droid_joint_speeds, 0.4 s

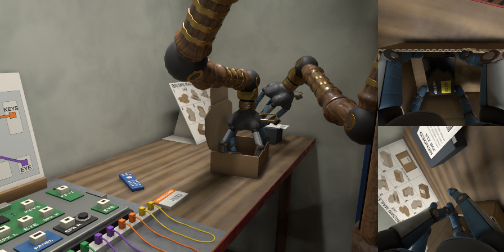R joints -36 9 61 110 19 -83 -156, 703 -358 140, 63 17 -76, -55 78 -29, 0, tips 0 29 159, 32 5 189, -1 36 190, -32 4 190. L joints -3 51 -80 68 50 -83 61, 602 -191 22, 0 0 -100, -99 15 0, 125, tips 0 72 179, 76 4 179, 0 -72 179, -72 0 179. Torso joints 445. Base. Camera -272 620 401, 82 -53 -22, -54 -84 1

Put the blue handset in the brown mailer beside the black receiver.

[0.00, 0.00, 0.00, 0.00, 0.00, 0.00, 0.00, 1.00, 0.000, 0.000, 0.000, 0.000, 0.000, 0.000, 0.000, 0.003, 0.001, 0.000, 0.000, 0.000, 0.22, 0.11, 0.00, 0.55, 0.09, -0.37, 0.16, 0.36, 0.000, 0.000, 0.000, -0.003, -0.008, 0.000, 0.000, 0.000, 0.000, -0.001, 0.002, 0.001, 0.000, 0.000, 0.000, 0.000]
